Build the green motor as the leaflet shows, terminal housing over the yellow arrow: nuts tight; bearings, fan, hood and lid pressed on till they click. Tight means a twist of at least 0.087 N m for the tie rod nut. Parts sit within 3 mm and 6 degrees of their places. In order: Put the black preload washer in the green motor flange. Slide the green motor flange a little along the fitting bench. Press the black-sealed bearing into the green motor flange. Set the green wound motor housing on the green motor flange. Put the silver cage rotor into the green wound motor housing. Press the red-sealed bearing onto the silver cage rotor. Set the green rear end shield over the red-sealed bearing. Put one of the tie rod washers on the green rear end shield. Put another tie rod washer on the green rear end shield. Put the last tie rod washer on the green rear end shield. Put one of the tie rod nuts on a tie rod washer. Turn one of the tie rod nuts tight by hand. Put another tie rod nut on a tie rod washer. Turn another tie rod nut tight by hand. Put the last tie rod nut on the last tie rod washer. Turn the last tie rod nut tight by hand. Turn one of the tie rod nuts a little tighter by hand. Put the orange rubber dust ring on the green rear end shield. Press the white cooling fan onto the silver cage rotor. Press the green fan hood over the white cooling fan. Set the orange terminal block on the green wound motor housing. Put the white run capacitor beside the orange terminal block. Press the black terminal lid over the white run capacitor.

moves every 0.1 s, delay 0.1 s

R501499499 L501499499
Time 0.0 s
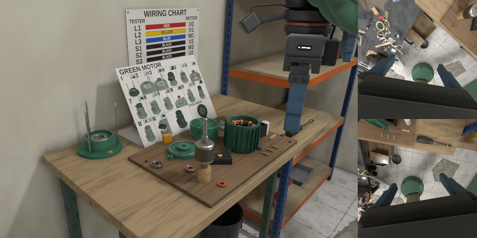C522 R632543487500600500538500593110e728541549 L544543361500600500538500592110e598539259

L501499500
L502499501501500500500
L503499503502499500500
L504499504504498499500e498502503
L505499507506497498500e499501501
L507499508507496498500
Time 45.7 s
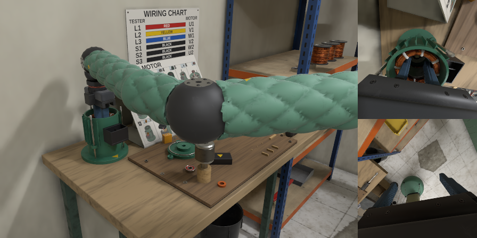C522 R724543574500600500596500528110e833540537 L434598475501600500570499429034e508544371

hold
L501500499500500500490
hold
hold
L502500499
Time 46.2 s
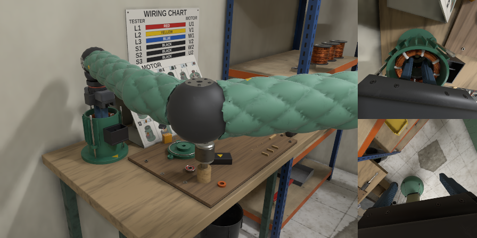C522 R723543574500600500596500528110e833540537 L434599475500600500570499429024e508545371

hold
hold
hold
L501486500500500500504
L501473500
L501458499
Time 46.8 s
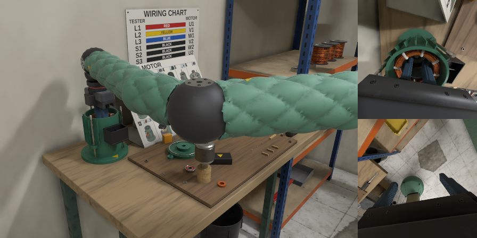C522 R723543574500600500596500528110e833540537 L435598475501600500570499429024e508545372

L504450498500500500497
L515449492500501500500
L528457485500503500500
L540472477500504500500
L548482472500505500500
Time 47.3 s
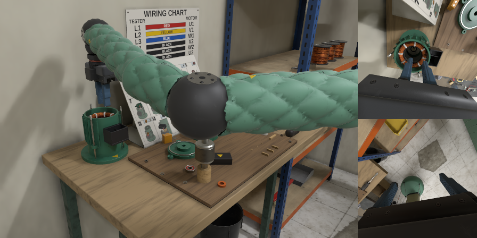C522 R723543574500600500596500528110e833540537 L440576472501600500569499427025e508541367

L552489470500505500500e510487458
L552491471500505499500e511490461
L553492472500505499500e513491462
L553491471500506499500e514490463
L553492470500506499500e515490465
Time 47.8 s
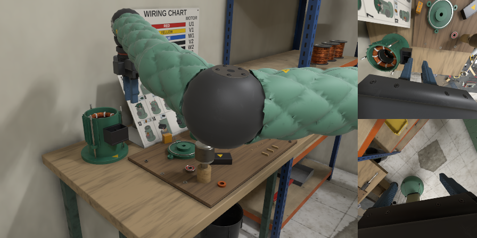C522 R723543574500600500596500528110e832540537 L465570459500600500562500422025e515533343

L553491470500505499500
L553491470500505499500
L553491471500505499500
L554491471500506499500
L553491471500506499500
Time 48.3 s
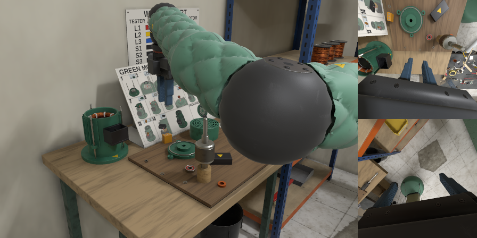C522 R723543574500600500596500528110e832540538 L491566444499600500554500416025e525527323

L552493471500505499500e520495471
L549496472500505499500e519498474
L534507481
L520515489500502499500
L507513496
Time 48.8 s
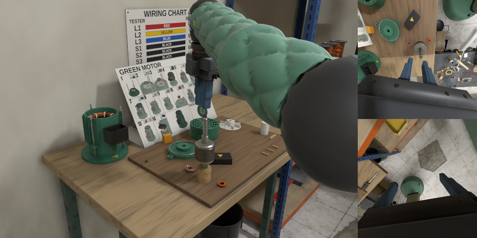C522 R723543574500600500596500528110e832541538 L515565431499600500547500412025e536524307

hold
L502499500
hold
L502498499
hold
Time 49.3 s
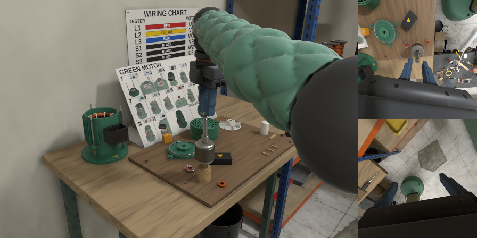C522 R723543574500600500596500528110e832541538 L516569430500600500546500411025e537523306

hold
L501499499
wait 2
L501498499
hold
L501502499
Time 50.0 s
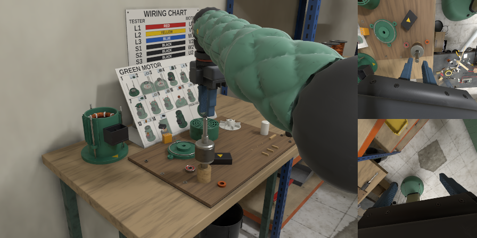C522 R723543574500600500596500528110e832541538 L516569430500600500546500411025e537523306

L502509499
L502516499
L502522499
L501523499
L501520499e496503505
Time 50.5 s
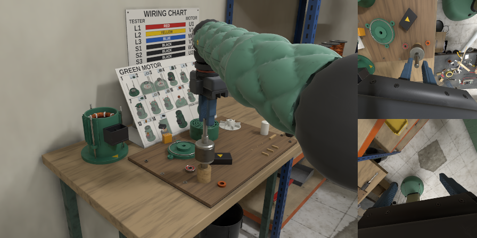C522 R723543574500600500596500528110e832541538 L516577430500600500546500411025e538522305

L501514499
hold
hold
L502498499
L502498499500500500475
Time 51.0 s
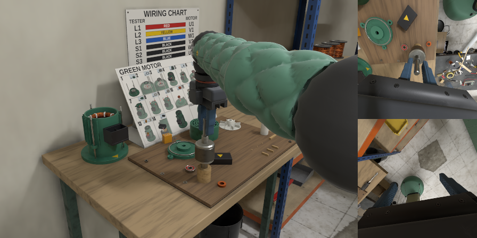C522 R723543574500600500596500528110e832541538 L516582430500600500546500411025e538523305

hold
hold
hold
L501499499
hold
hold
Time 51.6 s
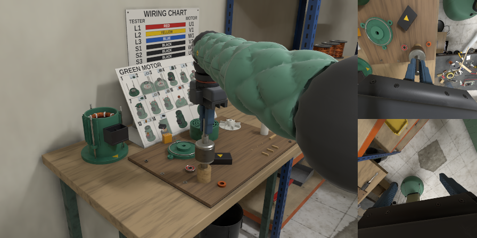C522 R723543574500600500596500528110e832541538 L516582430500600500546500411012e538523305

hold
L501488499
L501475499
L501456500
L499443501e492504510
L487444508501503501500e485507518
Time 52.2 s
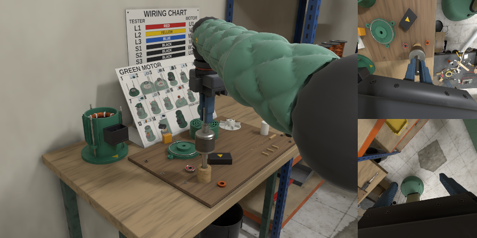C522 R723543574500600500596500528110e832541538 L516572430501600499546499411012e538522305

L473452516501507501500e478508527
L460467523501510501500e473508537
L453476527500512500500
L450479528501513500500
L452479527501512500500
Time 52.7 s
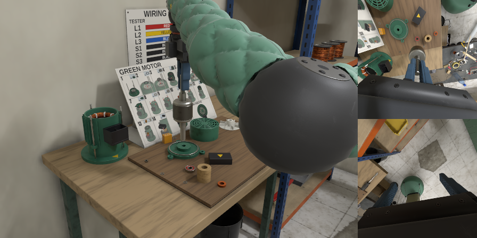C522 R723543574500600500596500528110e832541538 L498554440501600499532499405012e528526318

L454478526501512501500
L454478526500512501500
L452479527500512500500
L451480528501512500500
L450480528501512500500
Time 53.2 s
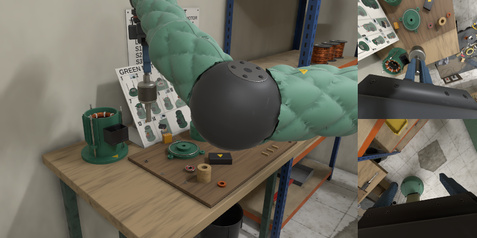C522 R723543574500600500596500528110e832541537 L473545454500600499511499401012e517531340

L455480525501512500500
L470485518501509500500
L485490509
L493492503500502501500
L494493503500502501500
